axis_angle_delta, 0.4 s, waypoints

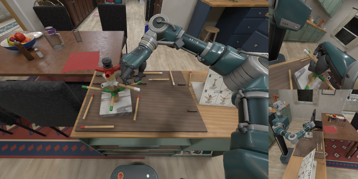R 402 9 241, -30 19 -93, -64 68 35, 11, tips 18 28 107, 17 66 108, 6 43 73, -10 40 63, -22 40 57. Base. Head 0 50. Camera 131 -2 533, 64 0 -77, 0 -100 0

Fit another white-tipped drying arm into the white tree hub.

position: 5.1 -7.0 -1.3; rotation: 0.79 0.24 -0.56 27.0; gripper: 1.2; thumb: 0.0 0.0 0.0; index: 0.0 0.0 0.0; middle: 0.0 0.0 0.0; ring: 0.0 0.1 0.2; little: 0.1 -0.1 0.2
base: 0.0 0.0 0.0
head: -0.2 0.0
